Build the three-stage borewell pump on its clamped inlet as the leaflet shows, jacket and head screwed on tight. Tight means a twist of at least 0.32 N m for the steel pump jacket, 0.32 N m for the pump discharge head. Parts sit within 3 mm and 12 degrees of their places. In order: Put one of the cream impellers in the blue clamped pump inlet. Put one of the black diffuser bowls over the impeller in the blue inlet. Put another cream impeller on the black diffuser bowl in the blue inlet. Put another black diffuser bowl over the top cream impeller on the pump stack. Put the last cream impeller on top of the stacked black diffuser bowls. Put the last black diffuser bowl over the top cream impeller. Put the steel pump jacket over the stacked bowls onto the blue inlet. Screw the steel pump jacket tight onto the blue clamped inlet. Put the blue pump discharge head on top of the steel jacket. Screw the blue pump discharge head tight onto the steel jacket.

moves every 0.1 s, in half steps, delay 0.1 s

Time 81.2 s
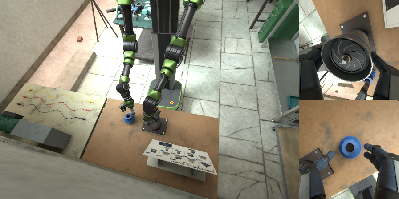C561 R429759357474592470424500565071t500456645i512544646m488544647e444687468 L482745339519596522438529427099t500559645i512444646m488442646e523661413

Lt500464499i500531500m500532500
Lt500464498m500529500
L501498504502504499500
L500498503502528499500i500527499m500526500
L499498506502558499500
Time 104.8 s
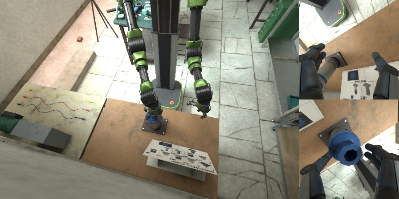C561 R482725339474595515418470548076t500452646i512546646m488546647e465650424 L558734346481596522562529427116t500567646i512434647m488434647e557684433

R499496508500358497500
R499496508500360497500
R497498510502360499500
R497498510502360499500
R497496510502360499500
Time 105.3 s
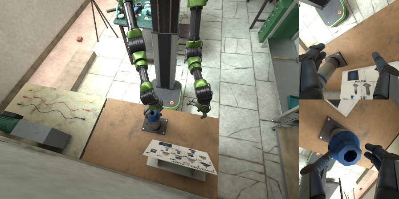C561 R482725340474595485417470453076t500452646i512546646m488546647e465650423 L558734346481596522562529427116t500567646i512434647m488434647e557684433

R494496509502360499500
R493498508500360500500
R493498508500360500500
R495498506501360502500
R494496505501360502500
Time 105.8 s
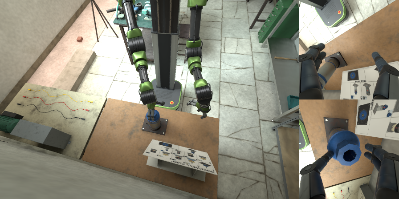C561 R482725340500595470498470405076t500452646i512546646m488546647e465650423 L558734346481596522562529427116t500567646i512434647m488434647e557684433

R495496504501358502500
R495498504501358502500
R497498502501358502500
R497498502501360502500
R497496502501360502500
